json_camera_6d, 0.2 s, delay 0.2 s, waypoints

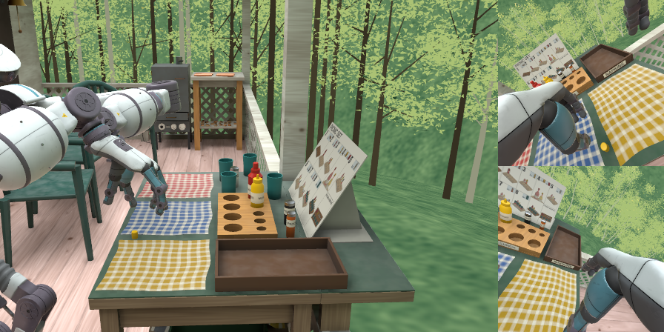R -276 86 1126, -1 95 31, 97 9 -24, 119, tips 21 -14 152, 30 130 154, 6 130 155. L -306 102 1350, 0 95 32, -100 2 -6, 36, tips 21 -29 154, 34 -86 155, 9 -86 155. Base. Camera 633, 1 -95 -31
{"right": {"position": [-0.276, 0.086, 1.126], "rotation": [0.259, -0.298, 0.919, 0.966, 0.093, -0.242], "gripper": 0.119, "thumb": [0.021, -0.014, 0.152], "index": [0.030, 0.130, 0.154], "middle": [0.006, 0.130, 0.155]}, "left": {"position": [-0.306, 0.102, 1.350], "rotation": [0.064, 0.321, -0.945, -0.998, 0.016, -0.062], "gripper": 0.036, "thumb": [0.021, -0.029, 0.154], "index": [0.034, -0.086, 0.155], "middle": [0.009, -0.086, 0.155]}, "base": [0.000, 0.000, 0.000]}

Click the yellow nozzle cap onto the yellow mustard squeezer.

{"right": {"position": [-0.276, 0.086, 1.125], "rotation": [0.259, -0.298, 0.919, 0.966, 0.091, -0.243], "gripper": 0.119, "thumb": [0.021, -0.014, 0.152], "index": [0.030, 0.130, 0.154], "middle": [0.006, 0.130, 0.155]}, "left": {"position": [-0.334, 0.131, 1.349], "rotation": [0.061, 0.315, -0.947, -0.998, 0.009, -0.061], "gripper": 0.037, "thumb": [0.021, -0.029, 0.153], "index": [0.034, -0.086, 0.155], "middle": [0.009, -0.086, 0.155]}, "base": [0.000, 0.000, 0.000]}
